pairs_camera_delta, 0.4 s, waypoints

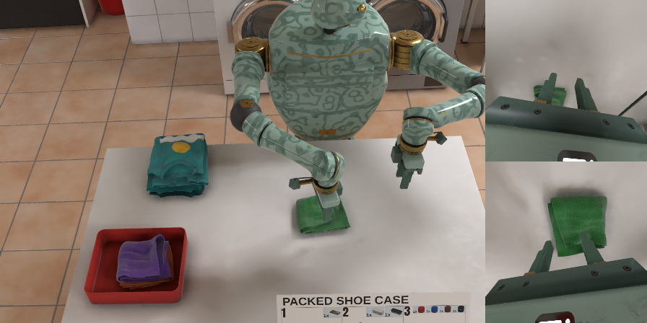R 230 135 1780, 5 59 80, -23 -78 59, 51. L 444 48 1736, -2 71 70, 6 70 -71, 36. Base. Camera 1455, -8 -71 -71

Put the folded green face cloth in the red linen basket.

R: position x=-1 y=+4 z=-1 rotation rx=+0.6 ry=+2.5 rz=+3.1 | L: position x=+0 y=+0 z=+0 rotation rx=+0.2 ry=+0.1 rz=-0.2 | base forward=+0 left=+0 turn_left=+0.0
